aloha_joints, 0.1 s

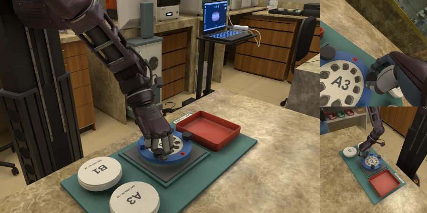R joints 99 35 -148 103 38 -53 132, 511 -233 66, -1 1 -100, 86 -52 -1, 17, tips 11 24 104, 20 53 105, 4 55 105, -8 34 48, -18 34 44. Torso joints 787. Base. Camera 699 -678 427, -34 82 -45, 92 39 0
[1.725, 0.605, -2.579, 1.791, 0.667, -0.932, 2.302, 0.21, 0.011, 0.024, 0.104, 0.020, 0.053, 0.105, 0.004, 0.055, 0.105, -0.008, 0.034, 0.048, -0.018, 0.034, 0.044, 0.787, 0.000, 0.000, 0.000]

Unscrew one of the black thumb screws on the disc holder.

[1.735, 0.737, -2.590, 1.794, 0.417, -0.664, 2.010, 0.03, 0.010, 0.039, 0.100, 0.019, 0.049, 0.104, 0.005, 0.047, 0.102, -0.008, 0.034, 0.048, -0.018, 0.034, 0.044, 0.787, 0.000, 0.000, 0.000]
